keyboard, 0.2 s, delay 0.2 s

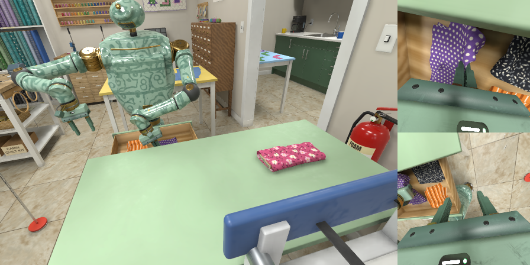R -562 440 804, 14 99 3, -96 14 -24, 60. L -242 612 861, 36 93 -2, -91 34 -23, 3. Base. Camera 1338, -3 51 86, 100 5 0

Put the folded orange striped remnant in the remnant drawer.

L> a6 f1 w3 i2 q1 l1 x1
